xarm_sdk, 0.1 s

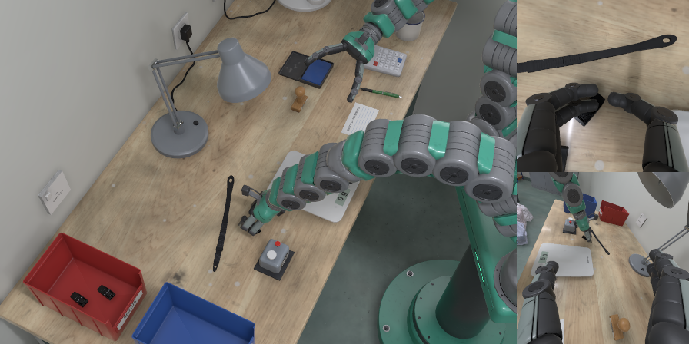R 492 -322 235, 70 62 -36, 72 -59 37, 126, tips 0 -75 146, 12 74 147, -12 74 147. L 726 -41 12, 46 -20 -86, -40 -92 0, 12, tips 0 15 130, 12 -14 131, -12 -13 130. Camera 728 848 1502, -2 -57 -82, -100 5 -1
right.set_servo_cartesian([491.8, -322.4, 235.1, 133.8, -58.9, 92.2])
right.set_gripper_position(850)
right.move_thumb(0.0, -74.9, 145.6)
right.move_index(11.5, 73.6, 146.7)
right.move_middle(-11.5, 73.6, 146.7)
left.set_servo_cartesian([725.7, -41.3, 11.5, -180.0, -30.5, -23.8])
left.set_gripper_position(78)
left.move_thumb(0.0, 15.2, 129.7)
left.move_index(11.5, -13.9, 130.7)
left.move_middle(-11.5, -13.1, 129.9)

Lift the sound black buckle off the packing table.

right.set_servo_cartesian([491.9, -322.3, 235.1, 133.8, -58.9, 92.2])
left.set_servo_cartesian([725.7, -41.3, 10.5, -180.2, -30.4, -23.6])
left.set_gripper_position(100)
left.move_thumb(0.0, 17.6, 129.7)
left.move_index(11.5, -16.9, 130.6)
left.move_middle(-11.5, -18.1, 131.9)
